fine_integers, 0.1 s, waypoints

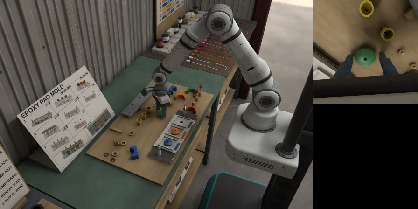R 529 82 35, -1 0 -100, 74 -67 0, 58. Base. Camera 96 1122 986, 31 -71 -63, -92 -40 0
52940,8169,3473,-28686,-12764,121,5757,0,0,0

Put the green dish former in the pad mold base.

52964,8173,3479,-28689,-12765,102,3757,-53,0,-1
